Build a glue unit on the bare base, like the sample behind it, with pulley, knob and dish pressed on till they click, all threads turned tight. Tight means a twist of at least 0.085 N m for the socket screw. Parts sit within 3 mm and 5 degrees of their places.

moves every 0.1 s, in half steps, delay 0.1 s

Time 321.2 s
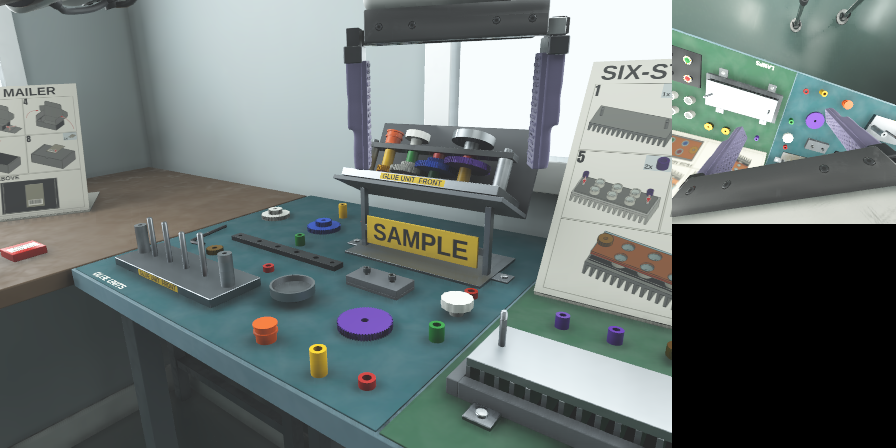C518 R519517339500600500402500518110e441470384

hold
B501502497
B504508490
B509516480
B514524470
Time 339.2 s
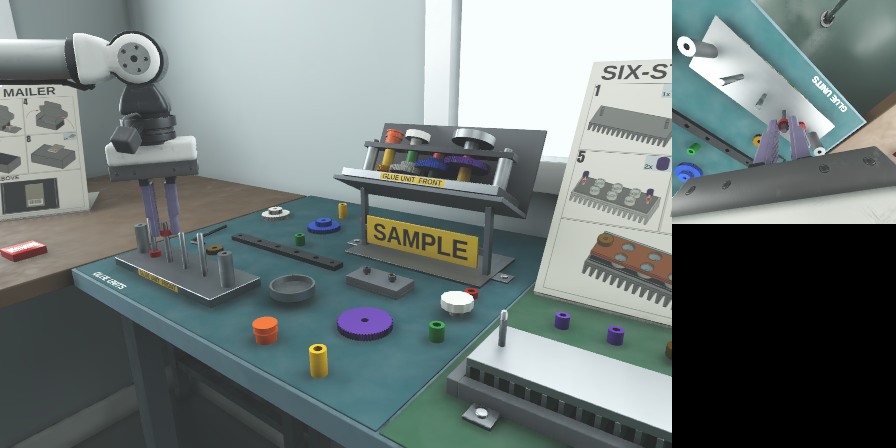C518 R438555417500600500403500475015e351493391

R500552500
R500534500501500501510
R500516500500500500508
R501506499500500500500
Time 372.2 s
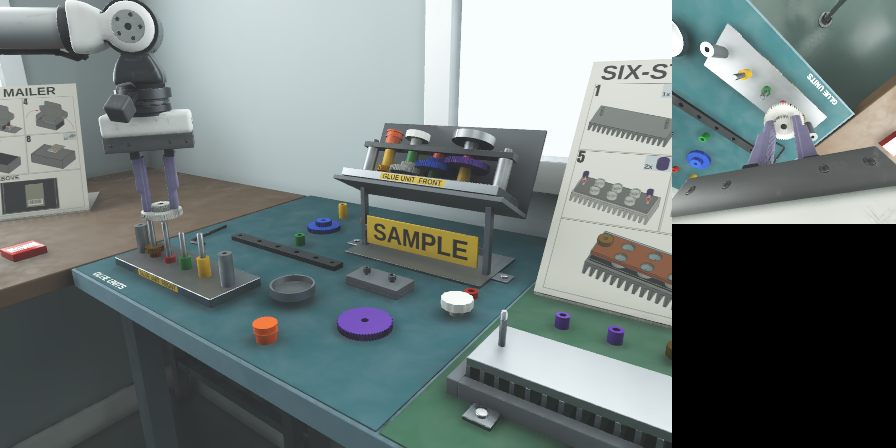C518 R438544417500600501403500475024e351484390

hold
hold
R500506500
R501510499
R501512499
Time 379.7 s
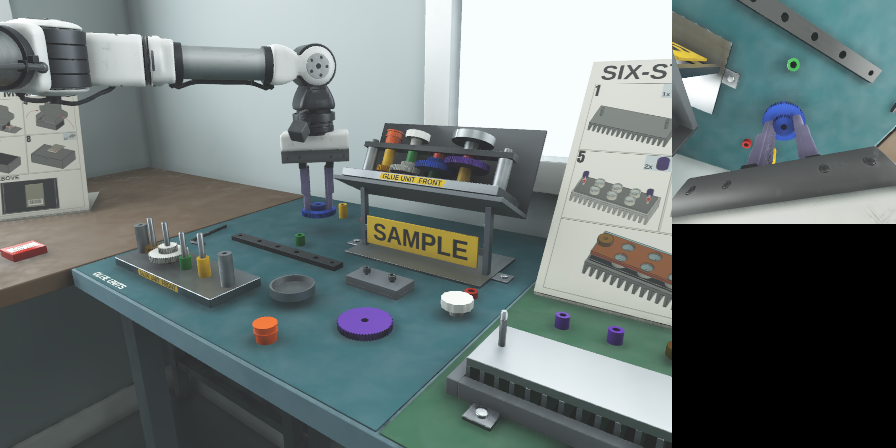C518 R488553454500600501400500501026e403490415

R423480419
R418484417
R418484417
R421484418e408492465
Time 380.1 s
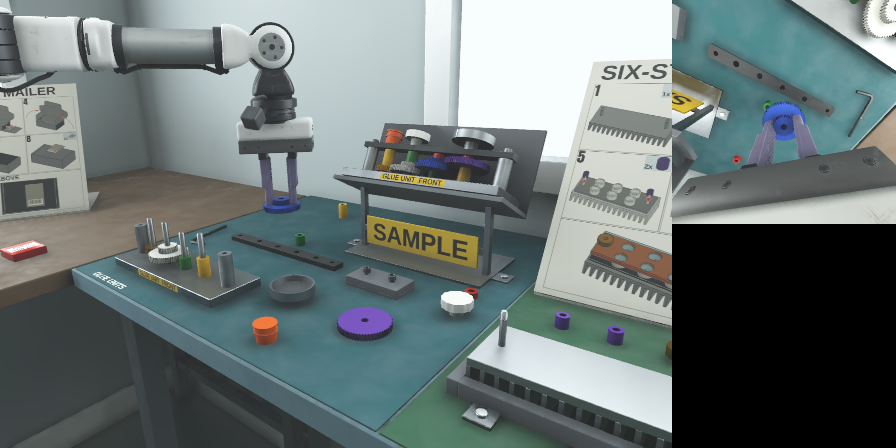C518 R473549438500600501400500501026e383487410

R421484418e412494461
R421484418e413492455
R420482419e416488450
R425486422e423492449
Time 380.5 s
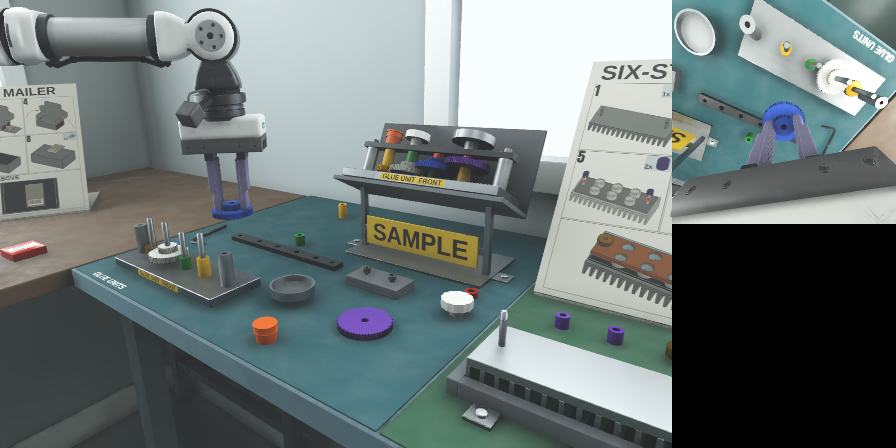C518 R456546421500600501400500501026e365485401

R443496441
R465506462
R484508482
R495506494
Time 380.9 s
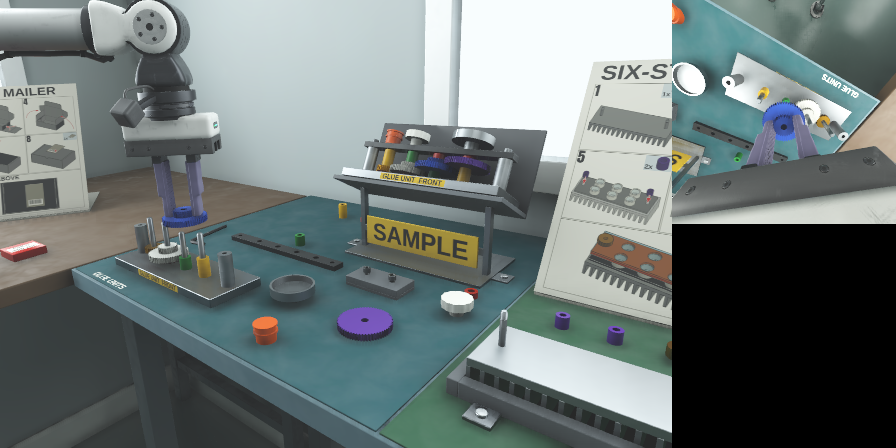C518 R446545410500600501400500501026e357485395

hold
R500502500
hold
hold
hold
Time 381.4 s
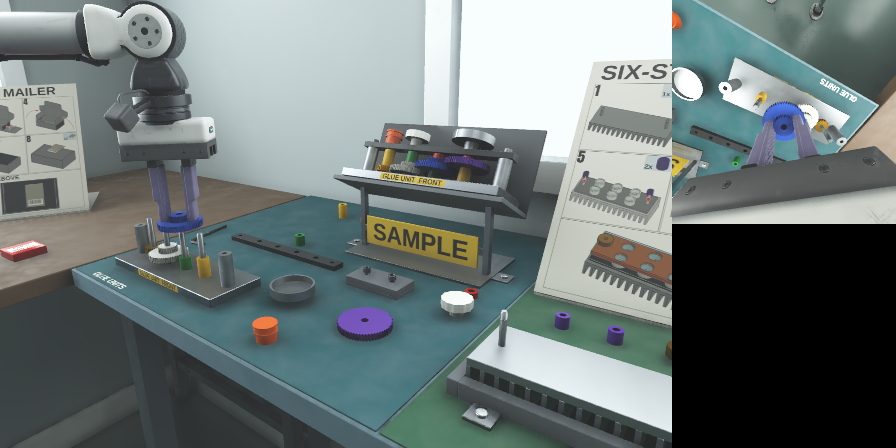C518 R446546410499600500400499501026e357485395

R500504500
R499510499
R499512499
R500512500
R500512500
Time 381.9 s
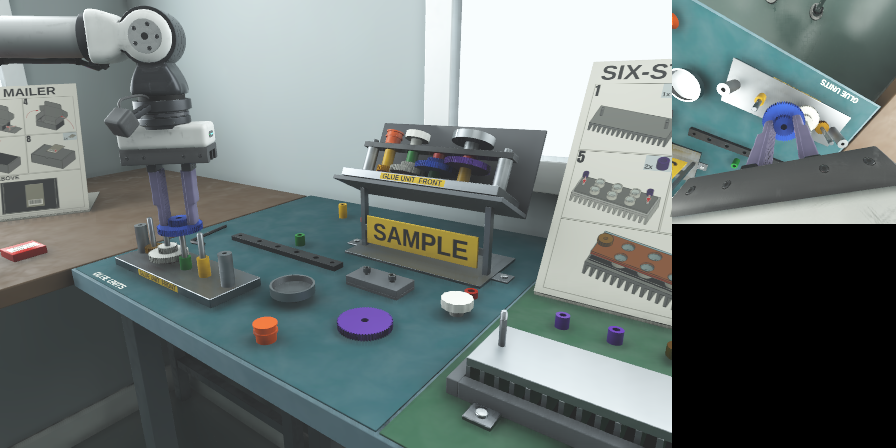C518 R445548410499600500400499501026e356486395

R500512500
hold
hold
hold
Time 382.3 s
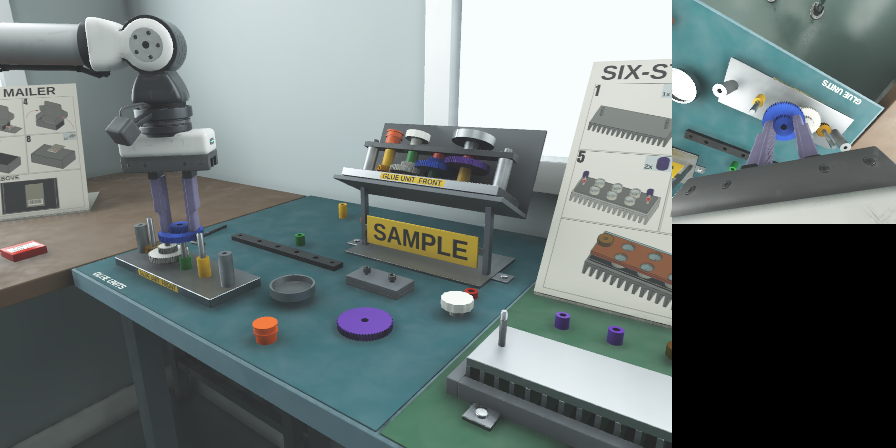C518 R446550410500600500400500501026e356487395

R500516500
R501534499
R501540499
R500532500
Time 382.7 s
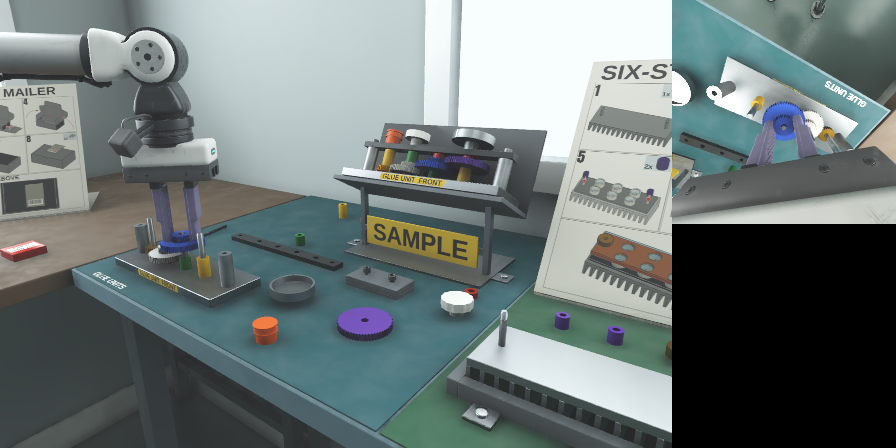C518 R446555410499600500400499501026e357489395

R499518499
hold
hold
R501502499500500500510
R501502499500500500508
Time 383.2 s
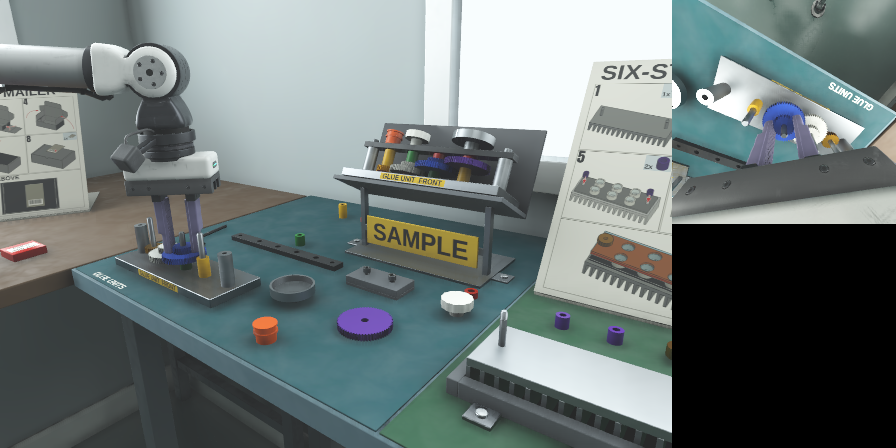C518 R446557410500600501400500501026e357490396

hold
hold
R500496500
R499484501
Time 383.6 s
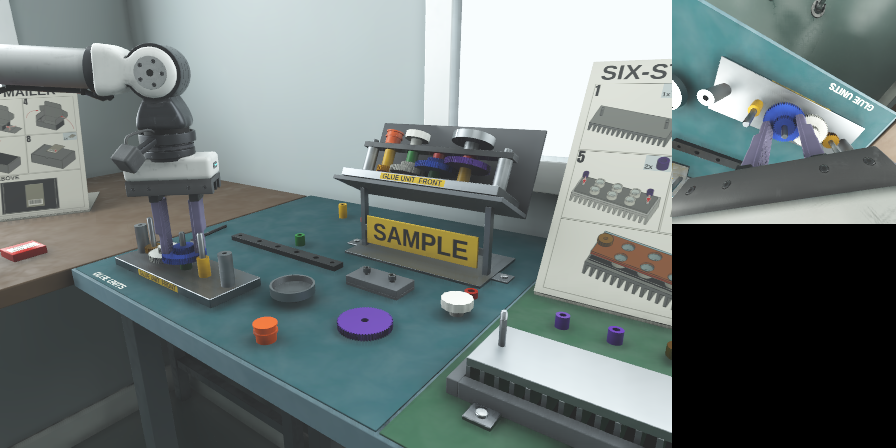C518 R446557410500600500400500501034e357490396

R500464503
R508440512
R519428523500500500496
R541450547500504500500
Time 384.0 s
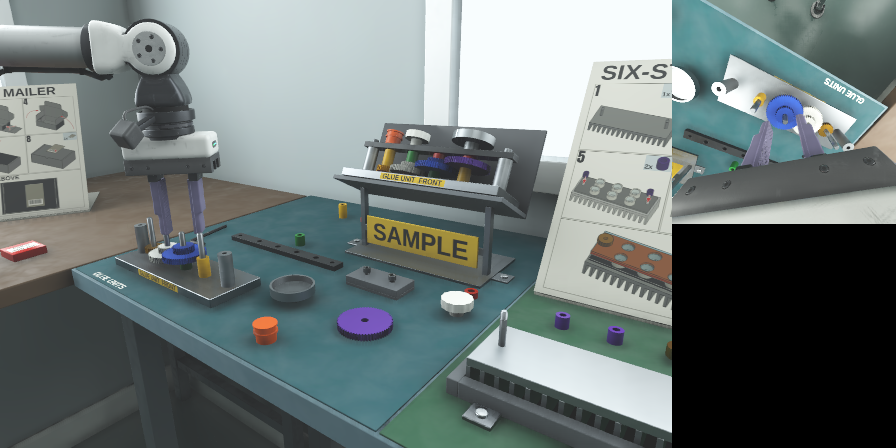C518 R447546412500600501400500501030e358485396

R561484569500510500500
R572508584500512500500
R573514585500510500500
R573514585500510500500
